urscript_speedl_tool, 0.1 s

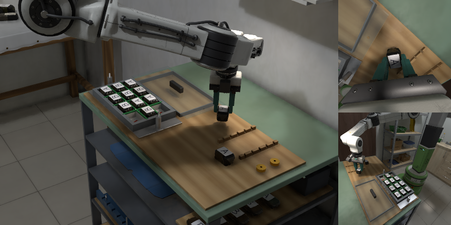R 180 794 1345, 0 100 0, 99 0 -14, 36. Base. Camera 871, 0 52 86, 100 -1 0

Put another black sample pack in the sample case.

speedl(in_tool([-0.004, -0.057, -0.048, 0.01, 0.01, 0.73]), a=5)
rq_move(162)
set_base([0.000, 0.000, 0.00])
